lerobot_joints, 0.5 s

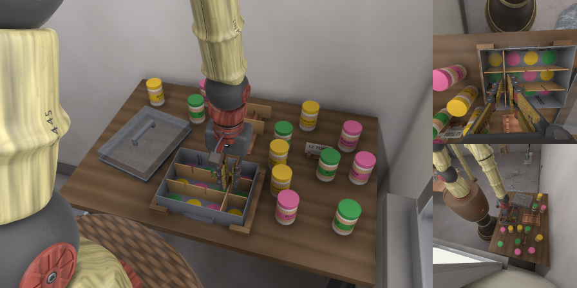R joints -12 26 41 102 0 11 -9, 466 96 74, 0 0 -100, -36 93 0, 14. Torso joints 350. Base. Camera 46 -237 766, 52 45 -72, 63 -78 -4
{"j1.pos": -12.4, "j2.pos": 26.0, "j3.pos": 41.0, "j4.pos": 102.0, "j5.pos": 0.2, "j6.pos": 10.6, "j7.pos": -9.2, "grip.pos": 11, "t1.pos": 349.8, "forward.pos": 0.0, "left.pos": 0.0, "turn_left.pos": 0.0}

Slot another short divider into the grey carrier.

{"j1.pos": -13.7, "j2.pos": 26.0, "j3.pos": 38.2, "j4.pos": 99.5, "j5.pos": -0.1, "j6.pos": 15.8, "j7.pos": -19.9, "grip.pos": 11, "t1.pos": 349.7, "forward.pos": 0.2, "left.pos": 0.1, "turn_left.pos": 0.0}
